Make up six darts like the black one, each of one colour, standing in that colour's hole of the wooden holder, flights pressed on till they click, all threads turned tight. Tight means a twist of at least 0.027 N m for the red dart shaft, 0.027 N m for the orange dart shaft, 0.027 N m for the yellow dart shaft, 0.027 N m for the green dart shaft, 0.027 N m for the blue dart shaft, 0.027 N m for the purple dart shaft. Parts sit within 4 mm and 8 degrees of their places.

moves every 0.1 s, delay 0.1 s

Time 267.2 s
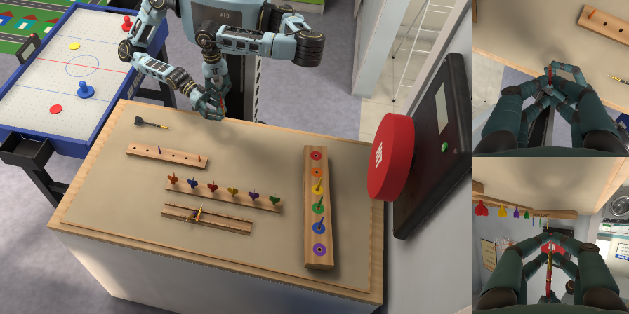C554 R488754489574522437563509577000t519492630i519509630m481511631r481489631e395754578 L488731494512599489401511488000t519508630i519491631m481494630r481504630e556677484

hold
Ri500502500m500502500r500498500
Rt499500500
Rt500501500
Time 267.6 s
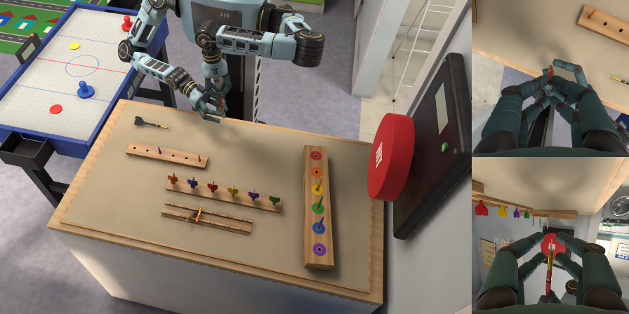C554 R488754489574522437563509577017t519483631i519516631m481516631r481484631e395754578 L488731494512599489401511488000t519508630i519491631m481494630r481504630e556677484

hold
R499499502 L501498500
R494497506 L506496496
R488496511 L511493492500499500500
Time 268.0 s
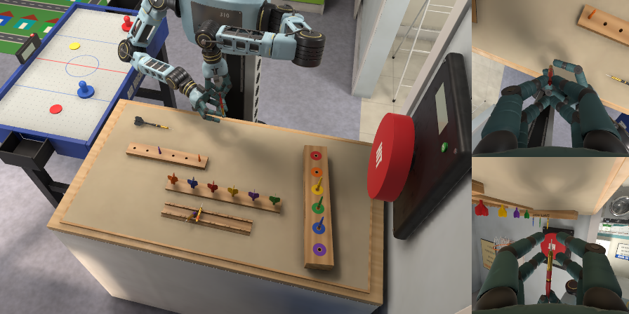C554 R488754489574522437563509577016t519484631i519516631m481516631r481484631e394754578 L488731494512599489401511488000t519508630i519491631m481494630r481504630e556677484

R484496512 L513494491499495501500
R482497510 L512495492498488501500
R473497509 L512498491496475502500
R463498509 L514500488494462503500e513497505
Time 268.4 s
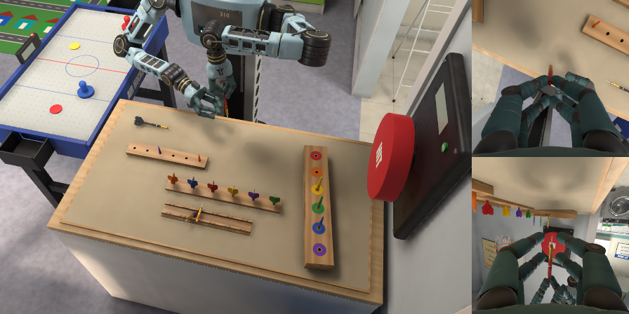C554 R483753493574522437563509577016t519484631i519516631m481516631r481484631e390751582 L492729491512599489403509479000t519508630i519491631m481494630r481504630e561677485

R454497509e456450512 L516501486493453504500e515496506
R451497509500499500500e453434506 L516501485492449504500e515496506
R450498507500501500500e463439510 L516501486491450504500
R454499504e479463521 L515501486491453504500
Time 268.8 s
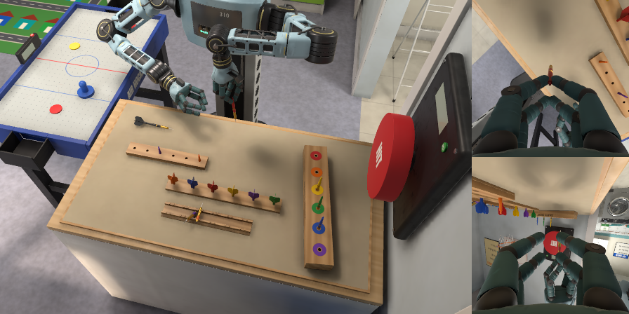C554 R468752496575522438562509578016t519484631i519516631m481516631r481484631e376736586 L497729486513598488427502431000t519508630i519491631m481494630r481504630e566676487

R460498504e494486528 L515501487491457504500
R468497505e500498528 L517501486490456504500
R473497505e502500524 L521501482488450505500i500524486
R480498504e502500517 L525501479486442506500
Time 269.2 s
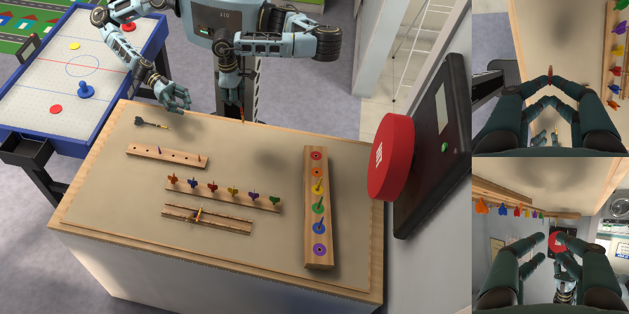C554 R454752497574522436563509577016t519484631i519516631m481516631r481484631e371726594 L502730480516598485473490404000t519508630i519491631m481494630r481504630e570676488

R488499502e501500509 L528501478485438507500
Re501501503 L531500478483437508500
L533500479482437508500
L535499480481437509500
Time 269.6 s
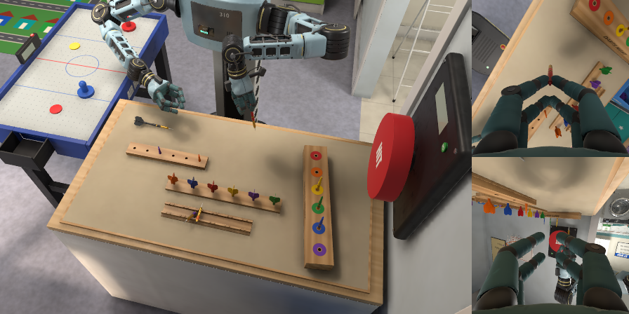C554 R449752498574522437563509577016t519484631i519516631m481516631r481484631e372726599 L513730471520596480552472419000t519508631i519491631m481494630r481504630e578677492

L535499481481437510500
L537499483480438511500
L537499485479438512500e524509515
L538499488477439513500e523509517
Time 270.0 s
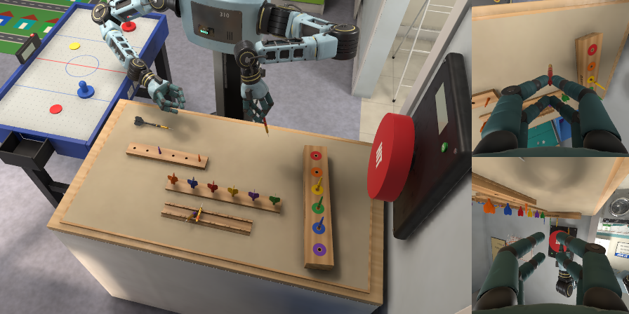C554 R449752498574522436563509577016t519484631i519516631m481516631r481484631e372726599 L524730465524594475592470474000t519508631i519491631m481494630r481504630e584680495

L538499490477439514500
L537499492476440515500
L537500493476440516500
L536501495477441517500
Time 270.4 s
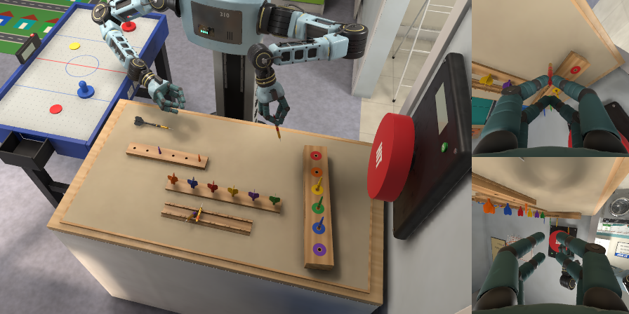C554 R450752498574522436563509577016t519484631i519516631m481516631r481484631e372726599 L537730461528591469587489548000t519508631i519491631m481494630r481504630e593684502

L534502497478441518500
L532503498480441520500
L530504500482440521500
L528505500484440523500
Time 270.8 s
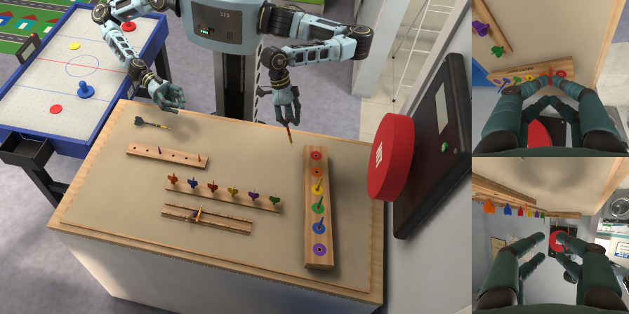C554 R450752498574522437563509577016t519484631i519516631m481516631r481484631e372726599 L549731459530590467534522591000t519508631i519491631m481494630r481504630e600690508

L526505501485439523500
L524505500486439522500
L522505500487439521500
L520505499487439520500
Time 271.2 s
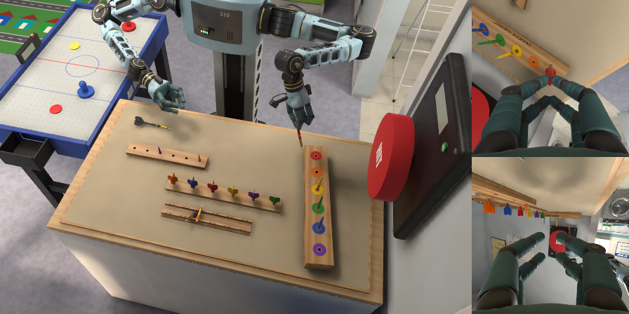C554 R450752498574522436563509577016t519484631i519516631m481516631r481484631e372726598 L559733459526593474451536579000t519508631i519491631m481494630r481504630e606696516

L518505498489438520500
L516504497491438520500
L514503496495439520500
L513501495498440520500
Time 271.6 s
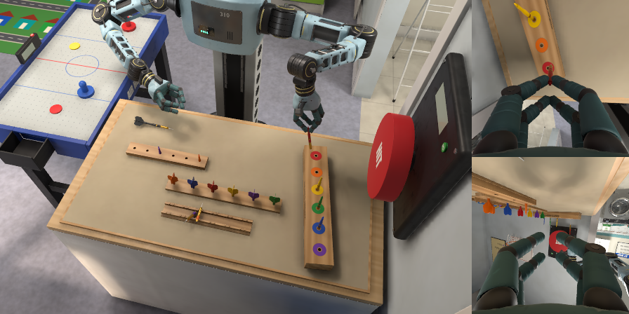C554 R450752498574522436563509577016t519484631i519516631m481516631r481484631e372726598 L564735458521596480408527528000t519508631i519491631m481494630r481504630e607698519

L513500494501441519500
L512500494503443518500
L511501493505448515500
L509503494505458512500
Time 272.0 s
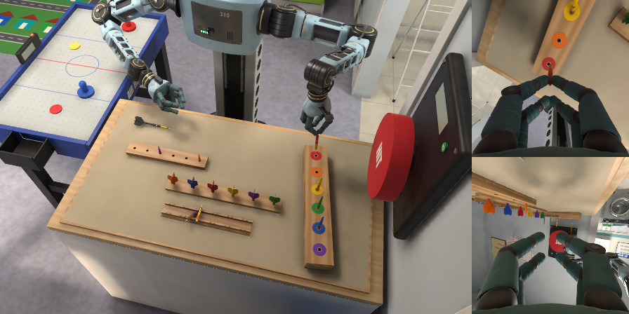C554 R450752498574522436563509577016t519484631i519516631m481516631r481484631e372726598 L568736456508599493408505462000t519508631i519491631m481494630r481504630e608698520

L506504496504471507500
L504504498502484504500
L502502500501493501500
hold
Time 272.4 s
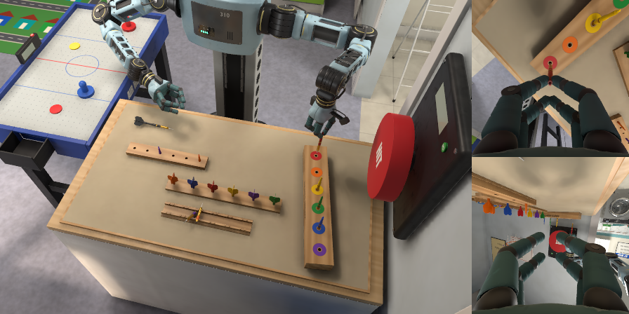C554 R450752498574522436563509577016t519484631i519516631m481516631r481484631e372726598 L570737454501600499425500433000t519508631i519491631m481494630r481504630e607698519

hold
hold
L499499501
hold
R499500502
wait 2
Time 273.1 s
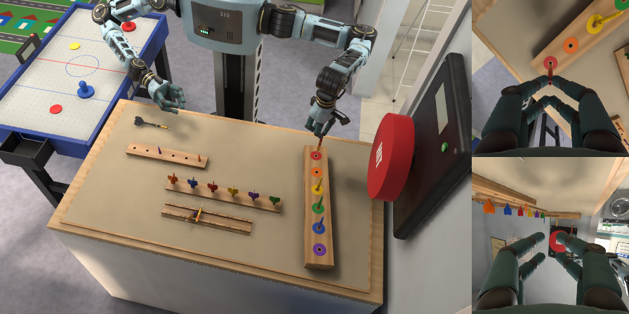C554 R450752498574522436563509577016t519484631i519516631m481516631r481484631e372726599 L570737454501600499426500433000t519508631i519491631m481494630r481504630e607698519

hold
L500501501
L500503501
L499507502
L499510502501500501500
